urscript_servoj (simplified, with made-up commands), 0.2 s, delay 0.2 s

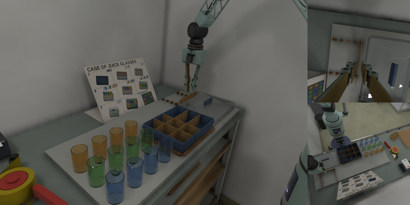R joints 20 40 103 0 36 70, 753 -270 956, 0 0 -100, -100 0 0, 20. Torso joints 151. Camera 202 780 1363, 57 -72 -40, -77 -64 5
servoj([0.3568, 0.7039, 1.8001, -0.0006, 0.6346, 1.2152])
rq_move(226)
set_torso([0.151])

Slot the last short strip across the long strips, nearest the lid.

servoj([0.3563, 0.7380, 1.8137, -0.0014, 0.5867, 1.2163])
